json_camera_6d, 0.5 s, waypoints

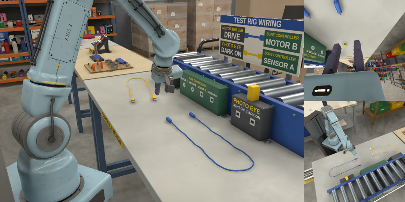R 24 -36 991, -10 74 66, -88 25 -41, 30. Base. Camera 448, -4 -93 -35
{"arm": {"position": [0.024, -0.036, 0.991], "rotation": [0.471, 0.621, -0.627, -0.876, 0.247, -0.413], "gripper": 0.030}, "base": [0.000, 0.000, 0.000]}

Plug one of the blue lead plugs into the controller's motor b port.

{"arm": {"position": [0.066, 0.042, 1.008], "rotation": [0.336, 0.783, -0.523, -0.923, 0.164, -0.348], "gripper": 0.030}, "base": [0.000, 0.000, 0.000]}
